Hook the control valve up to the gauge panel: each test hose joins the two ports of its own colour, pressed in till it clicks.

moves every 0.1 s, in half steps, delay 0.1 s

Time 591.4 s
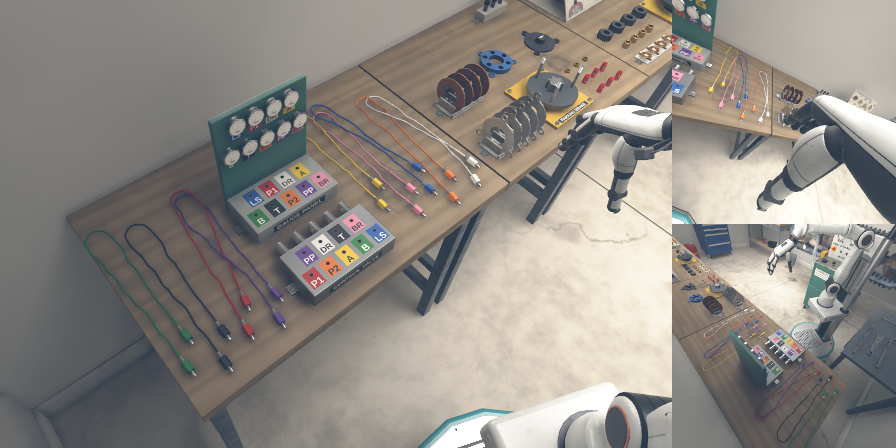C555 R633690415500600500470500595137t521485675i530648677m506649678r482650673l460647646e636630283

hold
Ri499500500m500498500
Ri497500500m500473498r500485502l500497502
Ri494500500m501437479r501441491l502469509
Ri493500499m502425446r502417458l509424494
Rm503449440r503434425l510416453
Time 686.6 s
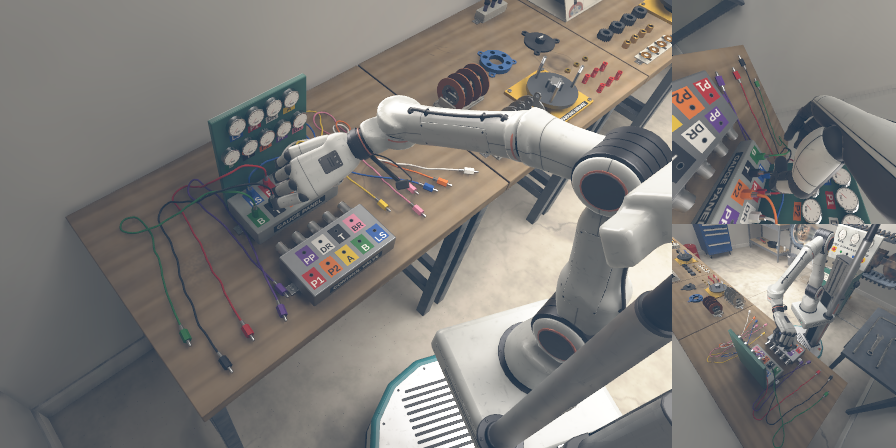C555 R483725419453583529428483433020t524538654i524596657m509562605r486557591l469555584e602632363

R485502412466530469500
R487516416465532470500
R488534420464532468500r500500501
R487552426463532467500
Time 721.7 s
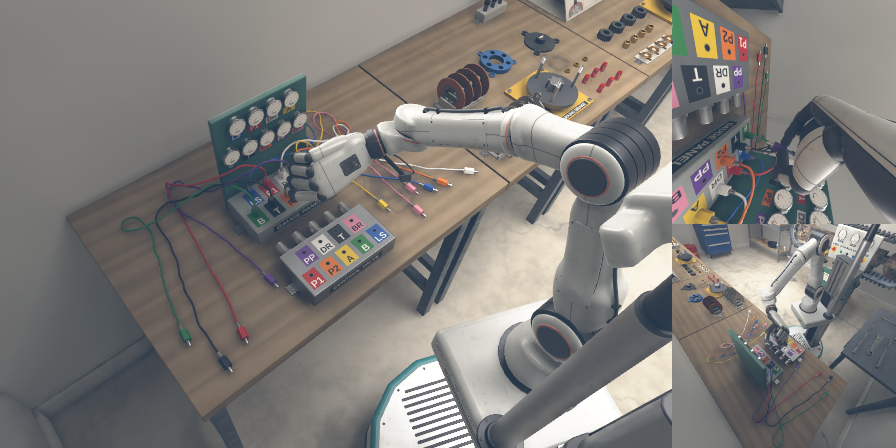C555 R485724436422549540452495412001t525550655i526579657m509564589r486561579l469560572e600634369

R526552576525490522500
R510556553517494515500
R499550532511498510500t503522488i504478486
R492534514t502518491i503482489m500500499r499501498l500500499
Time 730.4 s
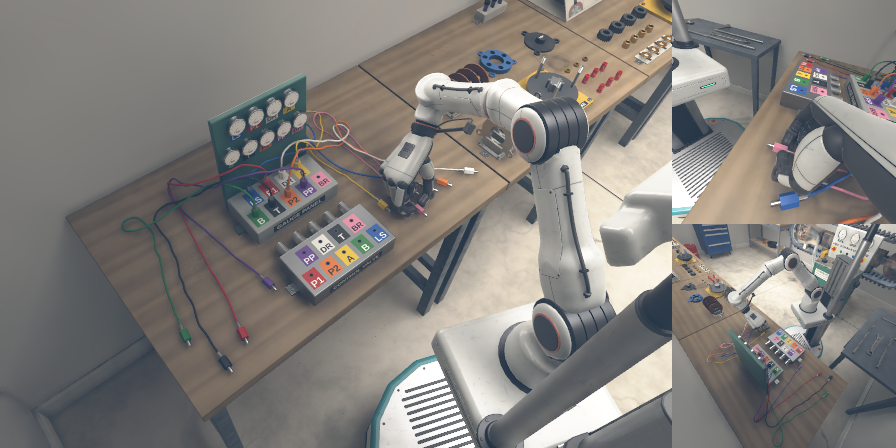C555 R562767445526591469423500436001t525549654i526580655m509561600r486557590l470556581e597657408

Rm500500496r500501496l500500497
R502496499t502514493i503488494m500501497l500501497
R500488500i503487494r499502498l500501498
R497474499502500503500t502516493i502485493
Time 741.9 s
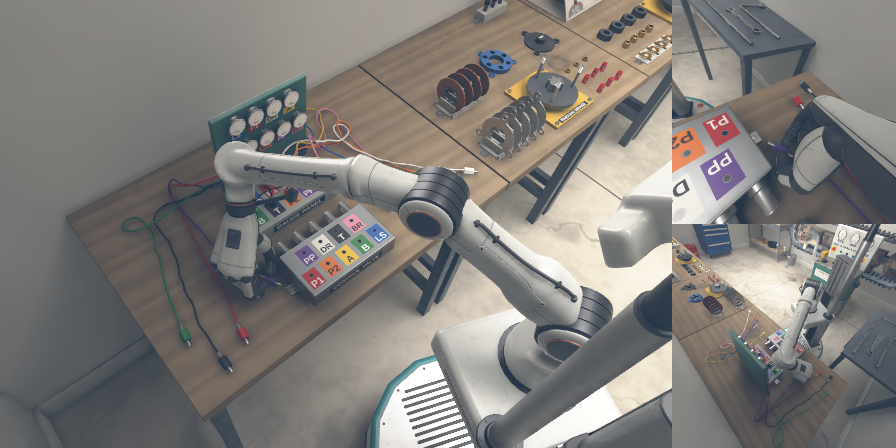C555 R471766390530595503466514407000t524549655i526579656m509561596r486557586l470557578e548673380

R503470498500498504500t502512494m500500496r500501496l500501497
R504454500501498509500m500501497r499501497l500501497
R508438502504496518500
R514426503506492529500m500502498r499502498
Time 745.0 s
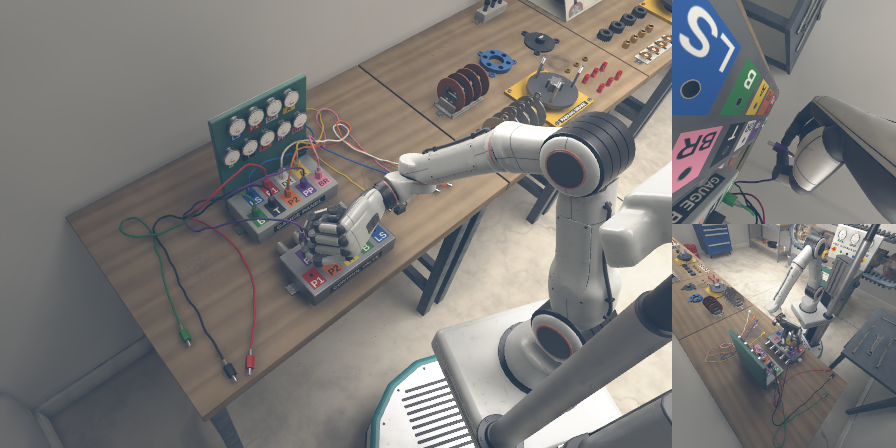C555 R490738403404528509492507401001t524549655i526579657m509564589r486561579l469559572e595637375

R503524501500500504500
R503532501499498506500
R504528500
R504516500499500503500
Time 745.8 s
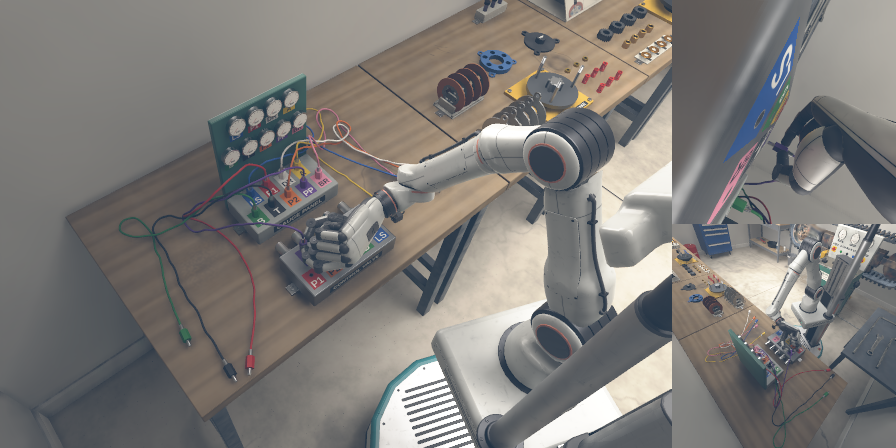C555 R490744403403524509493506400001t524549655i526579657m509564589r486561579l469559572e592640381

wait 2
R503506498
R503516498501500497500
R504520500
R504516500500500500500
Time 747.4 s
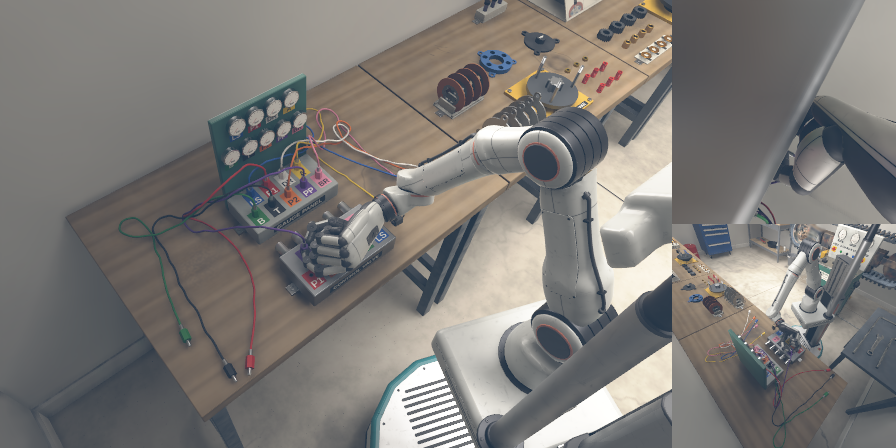C555 R490748403404525509493507400001t524550655i526580657m509564589r486561579l469559572e590641383

R505524504t504524486i505476484
R503524505
R505522504
hold
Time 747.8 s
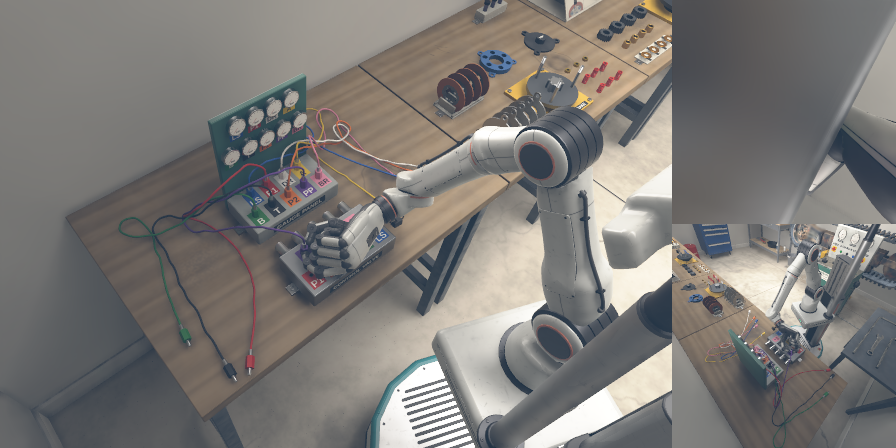C555 R490750403404525508493506400000t521550654i526580657m509564589r486561579l469559572e589643384

hold
R504514502t506518490i504481488
R503508501t502506497i501493496
R503504501t500499500i501500500
R500496500501500502500t500498500i500501500
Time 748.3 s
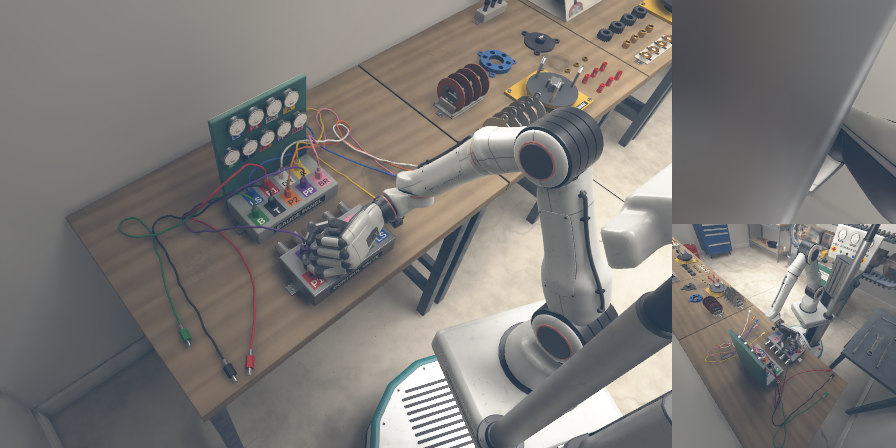C555 R490750403404526509493506400001t520550654i526581657m509564589r486561579l469559572e589643384

R498480501i500502500
R497466502t500497500i499502500
R499462503t501494500i499507500m500499503r500499502l500499502
R499468503t503492500i499510499m500499508
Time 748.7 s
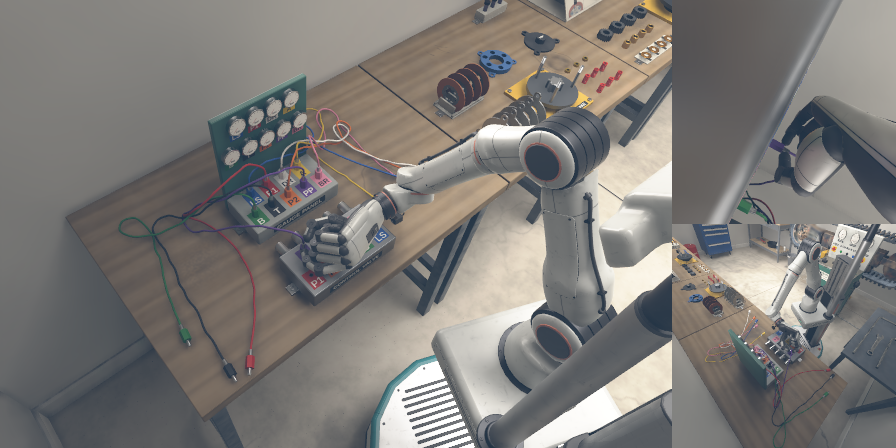C555 R490746403404525509493506400006t520547654i525584657m509564589r486561579l469559572e591641382

R501482502t503496500i499508499m500498510r500497508l501497507
Ri500503500m500499510r500498505l501499504
Rt502500501i500499500m500500508r500496506l501498507
Rr500497505l501499506
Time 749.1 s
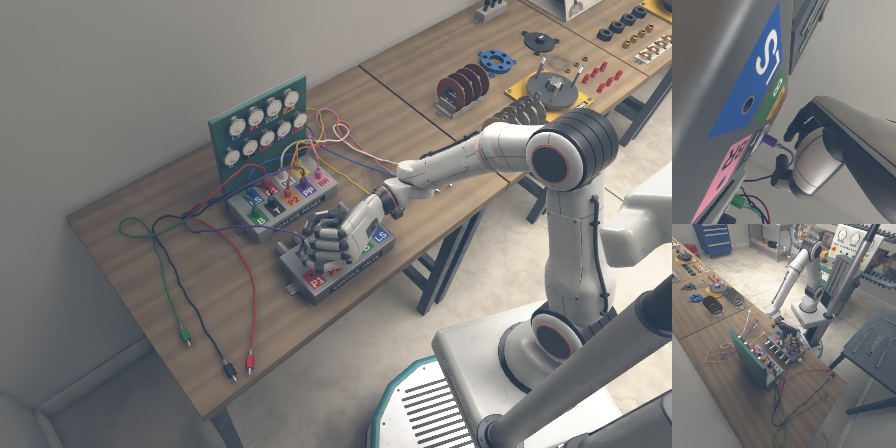C555 R489743404404525509493506400014t523542654i525593657m509561601r486558586l469557578e592639380

Rl501499505
Rr500500503
Rt500505500i501495500m500500501r500502503
R502502499l500500501
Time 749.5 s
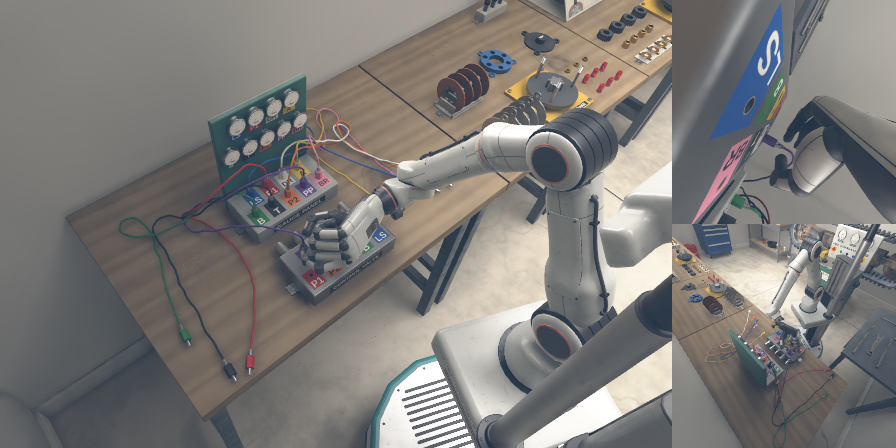C555 R489743404404525509493506400014t524542655i525591657m509562605r486556592l470555584e592640380

R502504499i501495500
R502504499t500502500i500495500
R502502499t500502500i500495500
Rt500503500i500495500
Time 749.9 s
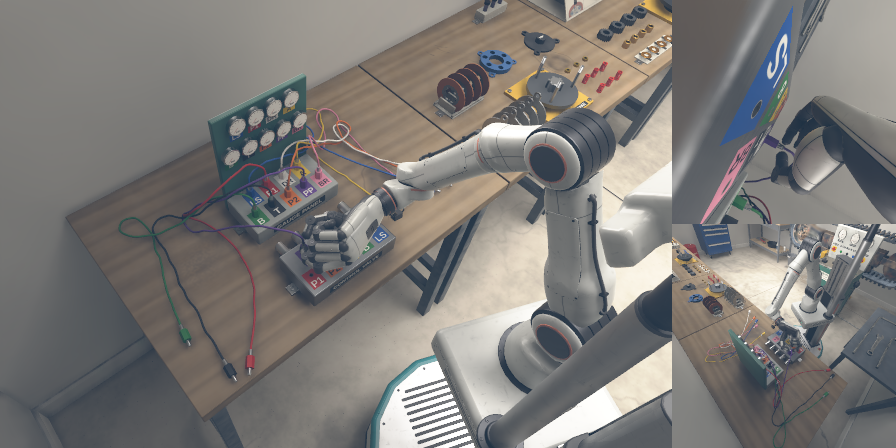C555 R489744404404525509493506400005t525547655i525584657m509562605r486557593l469555585e592640381

Rt500504500i501495500
Rt500504500i501495500
R503500501t500504500i500499500
R503506501t500504499
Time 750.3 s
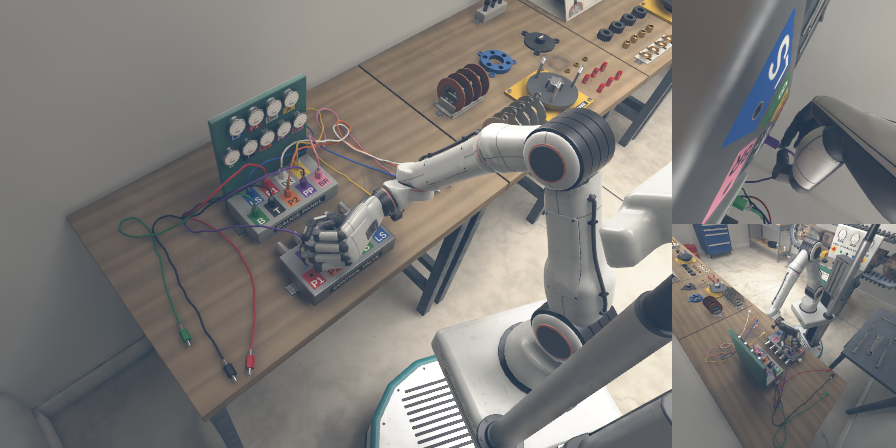C555 R489744404404525509493506400000t525551655i526579657m509562605r486557593l469555585e592640381

R504512502t500504499
R504514502t500504499i500500499
R504512502t500503498i501494497m499500499l501500499
R504512500t502512493i503483491m500500496r500500497l501501497
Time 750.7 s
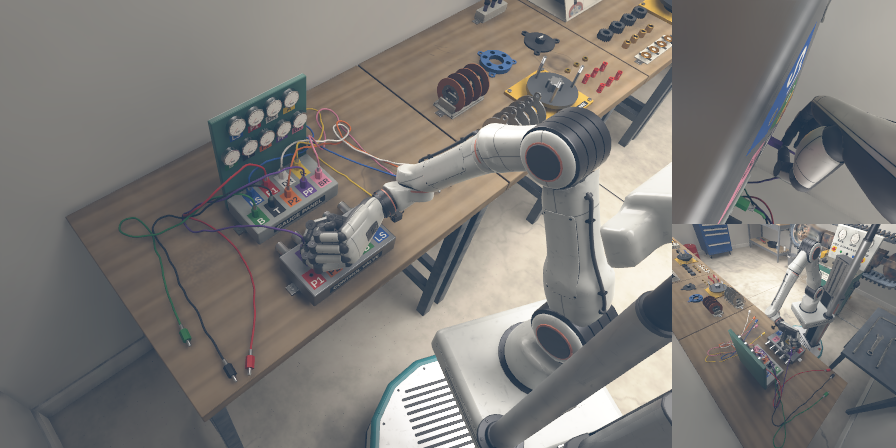C555 R490746404403525509493506400000t524555654i525582657m509562605r486557593l469555585e591641382

Rt503520488i505475485m500499495r500500496l501501496
Rt504524485i506473483m500500495r500500496l501501496
Rm500500495r500500496l501501496
Rt504524485m500500496r500500496
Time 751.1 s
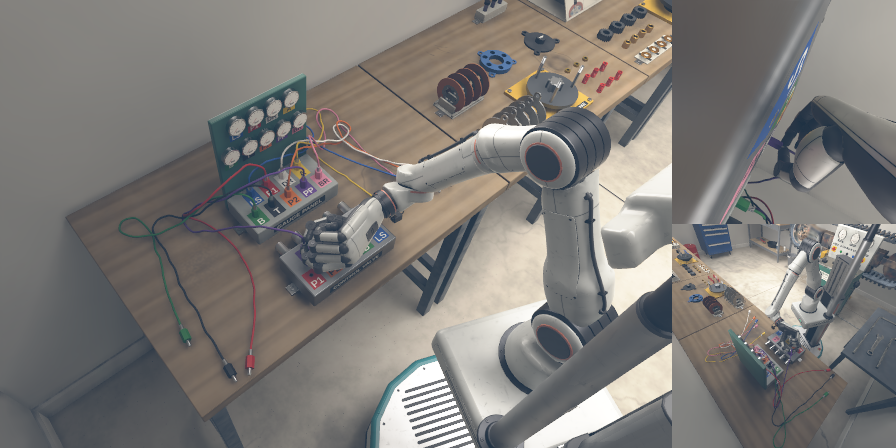C555 R490746404404525509493506400000t524555655i526581657m509562599r486557589l470557580e591641382

Rm500500496r499501496l500501497
Rt502513493i503486493m500500499r500500499l500500499
R506506501t500500499i500500501m500500502r500500502l500499502
R512498500t500499500i500501500m500500503l500500502
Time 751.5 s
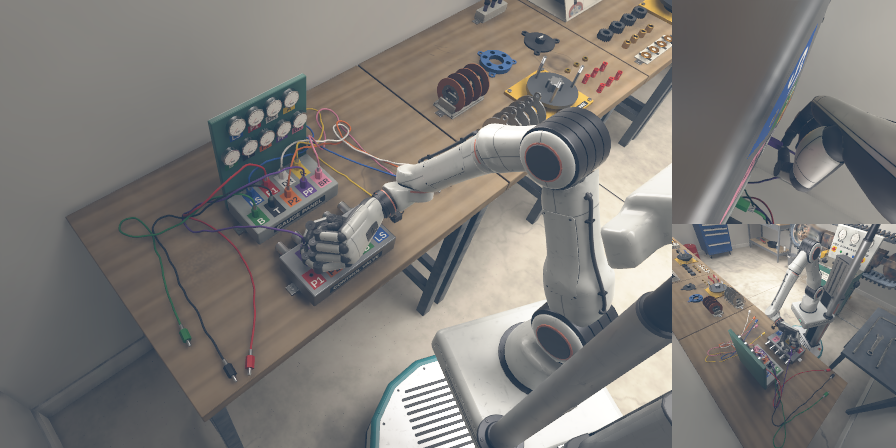C555 R490746404404525508493506400000t524555655i526581657m509562596r486557586l470557577e591641382

R523488500t500498500i500502500r500500502l501500501
R538480504500500496500t500497500i500501499
R558476518499500487500t500496500i500502499m500500501r500500501l501499501
R573482534497500476500t500491500i499507499m500500503r500500503l500499502
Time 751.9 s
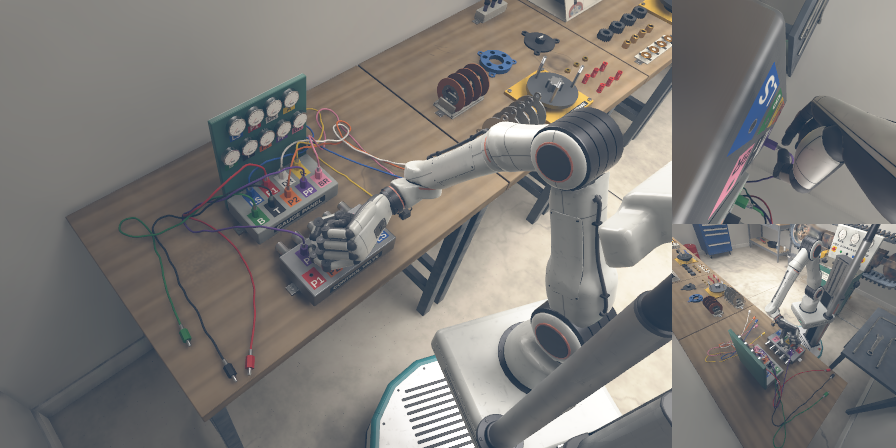C555 R494744404404527509493506400000t524553655i525583658m509562598r487557588l470557579e594639380

R583492554497502464500t500486500i498512499l500499503
R591498570495502454500i499509499m500500503r499500503
R594500578493502448500m499500503r499500503l500500503
R595502580494502445500m499500504
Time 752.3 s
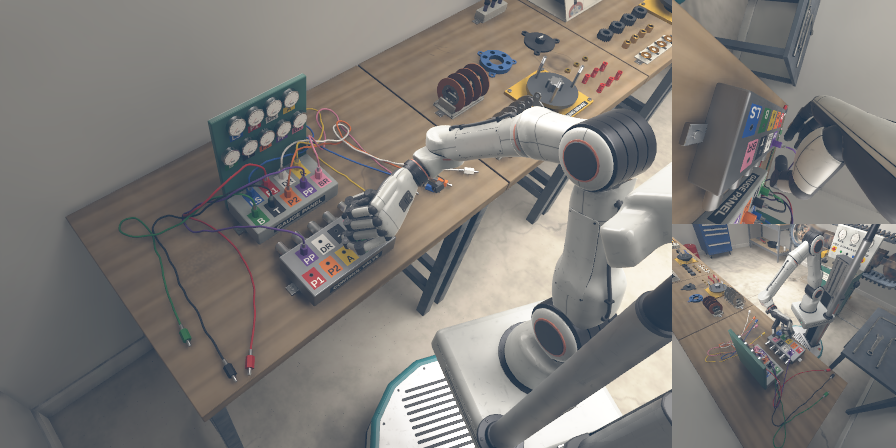C555 R515744417416553508493504400019t524539655i524595656m509562602r486557592l470556582e602635377

R596504582494502445500m500500503l500500502
R597506583496504444500
R597506583496504444500
R596504582496504444500
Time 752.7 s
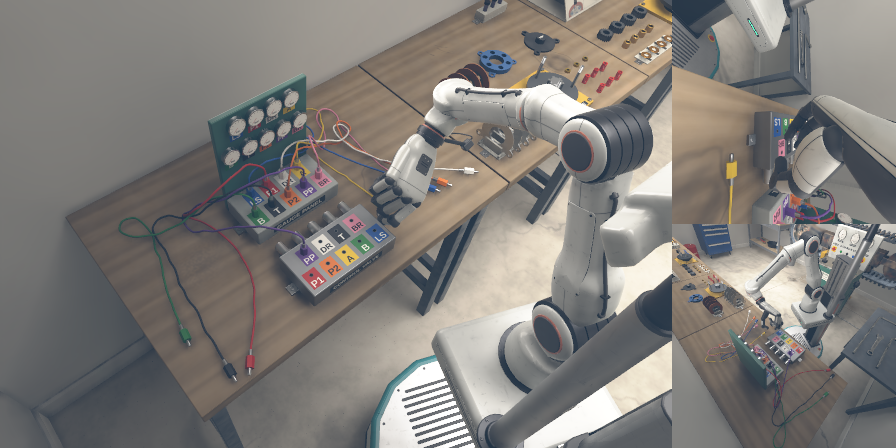C555 R537746435443582506493502400020t524537655i524596656m509562605r486557593l469556585e604637381

R596506582496504444500
R596508582496502444500
R596508582496502444500
R597508583496502444500
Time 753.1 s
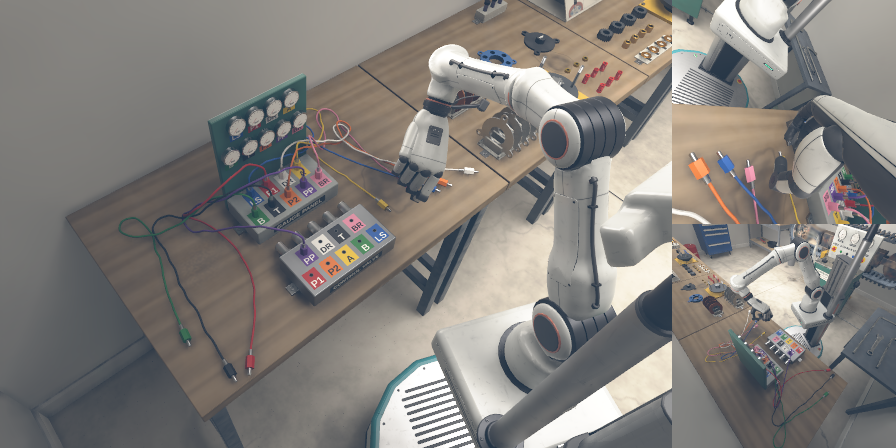C555 R556748450475597502492500400020t524537655i524596656m509562605r486557593l469556585e602644393

R596508582497502446500
R595512580497502446500
R592514575498502447500
R578518564497502454500
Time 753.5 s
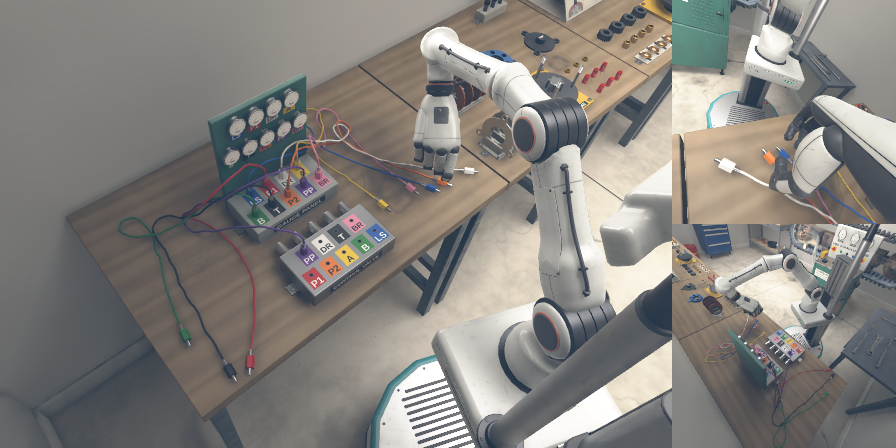C555 R582751470519598497490499400020t524537655i524596656m509562605r486557593l469556585e598658409

R560522547499500465500
R541522531501500476500
R520516513
R509510504
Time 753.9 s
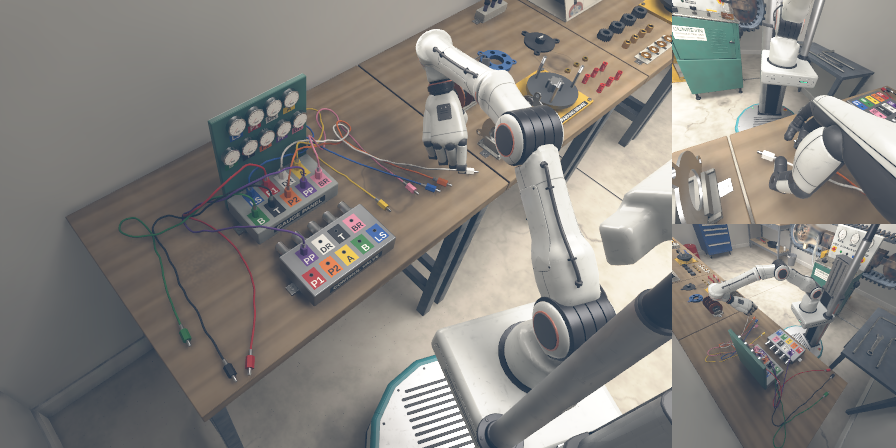C555 R594755479539592495489499401020t524537655i524596656m509562605r486557593l469556585e597673420

hold
hold
hold
hold
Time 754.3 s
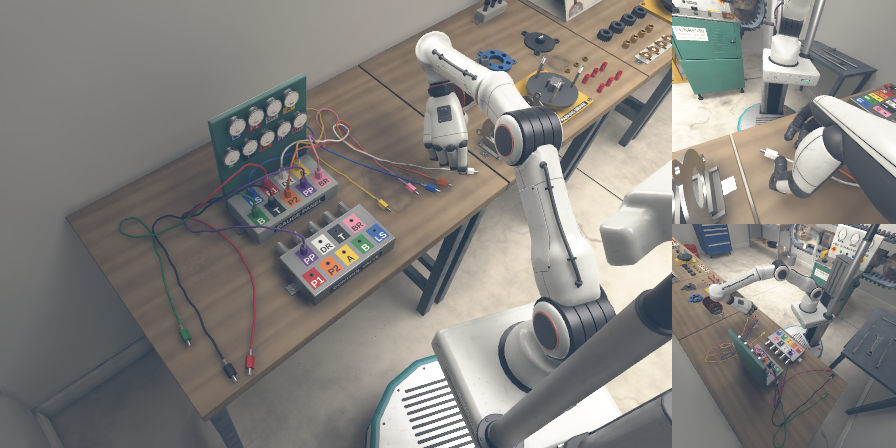C555 R595756480540592496489500401020t524537655i524596656m509562605r486557593l469556585e597673420

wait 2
R499500498
hold
R501500497
hold
